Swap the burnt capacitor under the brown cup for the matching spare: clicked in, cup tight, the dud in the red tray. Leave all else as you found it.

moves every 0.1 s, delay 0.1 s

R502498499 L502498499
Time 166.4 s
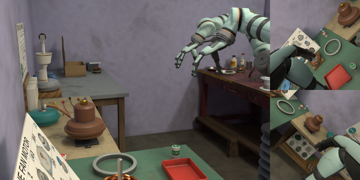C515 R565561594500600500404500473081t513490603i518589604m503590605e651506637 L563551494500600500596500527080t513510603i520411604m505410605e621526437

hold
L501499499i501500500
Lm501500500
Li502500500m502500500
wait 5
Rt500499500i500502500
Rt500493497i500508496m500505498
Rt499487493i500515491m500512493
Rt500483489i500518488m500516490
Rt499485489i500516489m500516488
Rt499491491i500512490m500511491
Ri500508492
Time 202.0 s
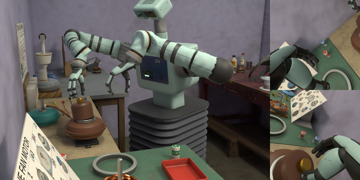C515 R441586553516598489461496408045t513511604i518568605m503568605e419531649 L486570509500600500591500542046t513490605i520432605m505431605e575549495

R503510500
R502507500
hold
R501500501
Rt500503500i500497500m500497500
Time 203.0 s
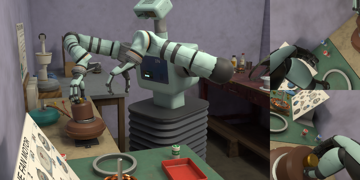C515 R442591552516598488461495408025t513520605i518558606m503556605e418534647 L487570509500600500591500542046t513490605i520432605m505431605e575549495

Rt503528489i499482493m501494497
Rt504534484i499477491m501490496
Rt504532486
R500495501t505533484i499474489m500488496
R500492502t505533485
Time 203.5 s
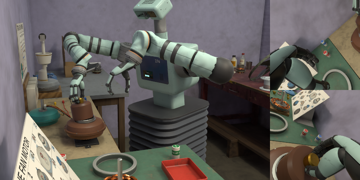C515 R442591552516598488461495408022t512523604i518558605m504557604e418534647 L486570509500600500591500542046t513490605i520432605m505431605e575549495

R501489502501500501500t504527489i498478492m500491497
R502487500502500503500t505523491i495482494m500494498
R506486497505500507500t507524491i494482494
R510487495507500510500t507527489i496479492m501493497
R510489495506500510500t506530487i497476491m501492497
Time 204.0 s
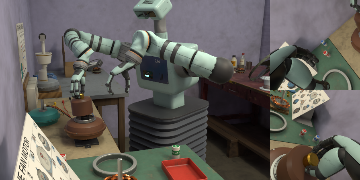C515 R443586552509599494461498408021t512523604i519558605m503555604e420529645 L486570509500600500591500542046t513490605i520432605m505431605e575549495

R508491496505500507500t505531486i499475490
R505494499503500504500t504532485i499474490m501492497
hold
Rt507529487m501494498
Rt510524490i487480492m501495498
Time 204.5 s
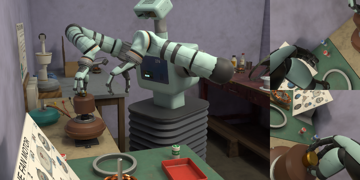C515 R445583550500600500461500408015t508526603i530555605m503553603e423523638 L487570509500600500591500542046t513490605i520432605m505431605e575549495

Rt512521492i487481492m501496498
Rt512518494i489482493m500497499
R501499500t508516494i493481493m501498499
R501499500t501517494i496480494m501502501
Rt498519493i498477492m501501500
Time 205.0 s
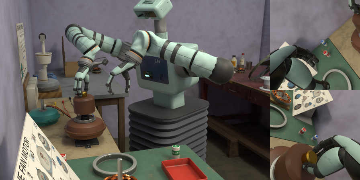C515 R446583550500600500461500408018t520525603i518561606m503551603e423523638 L487570509500600500591500542046t513490605i520432605m505431605e575549495

R501498501t497524490i499473490m501499500
Rt497527488i499471489m501498499
Rt497528487i499471488m501497499
R500494501500501500500t497530487i501469488m501495499
R500487501500503500500t496529487
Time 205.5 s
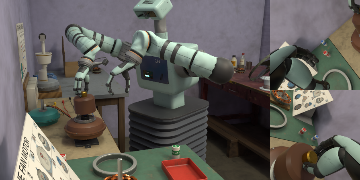C515 R446583550500600500461500408018t520525603i516561606m503551603e424523638 L487570509500600500591500542046t513490605i520432605m505431605e575549495

R501478501499506500500 L497500506
R501469502499508500500t494526488i501474491m501497498 L490503515500501500500
R496468507500509499500t493523491i501477493m501499499 L482506524500502500500
R488472516500511499500t492520493i501479494 L475508532500503500500
R480479526500513500500t492518494i500479494m502499499 L471510537500503500500
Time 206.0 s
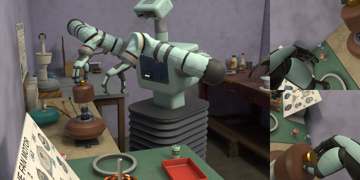C515 R444570551501600500448500414018t517525604i517561606m502551604e426517640 L481573516501600500592499540046t513490605i520432605m505431605e568549495

R475487534501512500500t494517494i500480494 L470510539499503501500
R473492537501512500500t497516495i499481495 L470510539499503501500
R472494538500512500500t501516495m501497499 L471510538500503500500e457510512
R472494537500512501500t503517495i499482494 L471511537500503500500
R473494537501512501500t504518494 L471511537500503501500
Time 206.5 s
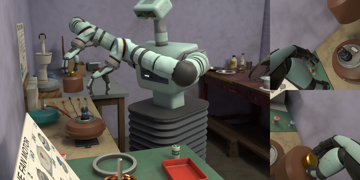C515 R430564570501600499430500429020t508523604i518558606m504554604e425514658 L464579537501600500594499535046t513490605i520432605m505431605e545552499

R473494537501512500500 L475509533500503501500
R473494536501513500500t505519494 L481507526501503501500
R476495532501511500500t506521493i497482494m500496499 L488504517
R481496526501509500500t507523492i497481493
R489496517501506501500 L502499501
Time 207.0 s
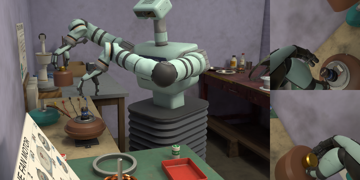C515 R415562589501600499416500446020t509523604i518557606m504553604e427517676 L452584552501600500595499531046t513490605i520432605m505431605e528554508

R497497506
hold
hold
hold
Rt504522492i500481493
L501498500
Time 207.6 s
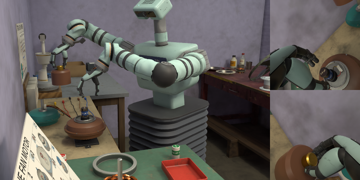C515 R413562592500600500414500449020t512522604i517558606m503552604e428518680 L453584551500600500595500531046t513490605i520432605m505431605e528555508

R502497500
Rt504521493m500498499 L502498499
Rt504522493
hold
hold
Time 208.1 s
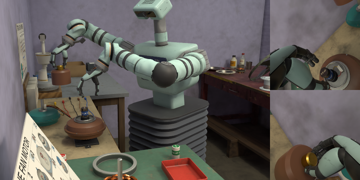C515 R413561592500600500414500449020t512522604i519558606m503552604e428518680 L453584551500600500595500531046t513490605i520432605m505431605e528555508

L496508494
L491518488
L491521487
L493521490499500501500
Rt505522493 L497520494
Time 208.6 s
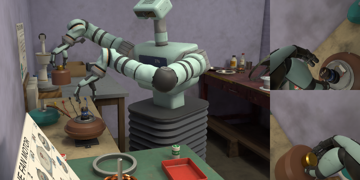C515 R413561592500600500414500449020t512522604i519557606m503552604e428518680 L449592547501600500595499531046t513490605i520432605m505431605e529562508

L500517498
L501513500
L502510500
L502505500
hold
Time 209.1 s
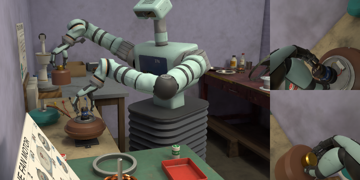C515 R413561592500600500414500449020t513522604i519557606m503552604e428518680 L448600546500600499595500531046t513490605i520432605m505431605e530567508

hold
Rt505522492m501499500 Lt500497500i500503500m500503500
Lt500492500i500508500m500508500
Lt500488500i500512500m500512500
Lt500488500i500512500m500512500
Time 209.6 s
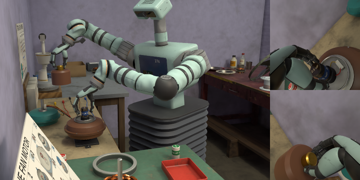C515 R413561592500600500414500449020t514522604i519558606m504552604e428518680 L448601546500600499595500531037t513486605i520436606m505436605e530567508

Rt504524492i497479493m500498500 Lt500490500i500506500
Rt504524491i497478492 Lt500500499i500501500m500505500
Lt500492498i499506499m500503499
Rt502523492i500479493 Lt502478492i498513496m500509496
Rt500522492i502480493 Lt503472489i498516494m500511494
